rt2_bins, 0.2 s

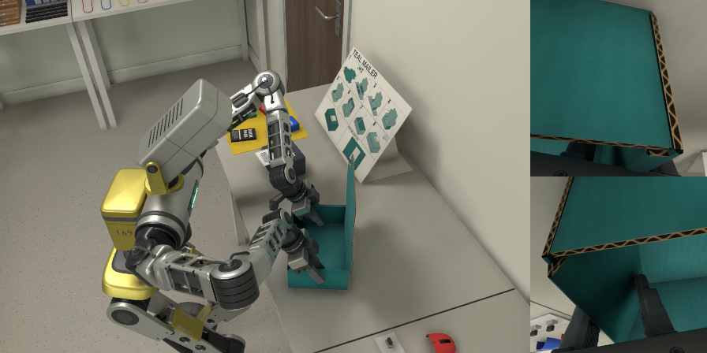R 452 -108 50, 52 -7 -85, -1 100 -9, 32. L 449 123 24, 52 8 -85, -1 100 9, 30. Base. Camera 460 -965 1187, -11 73 -67, 99 10 -6

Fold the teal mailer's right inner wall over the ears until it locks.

0 128 125 126 129 125 129 219 128 128 128 128 128 128 186 128 128 128
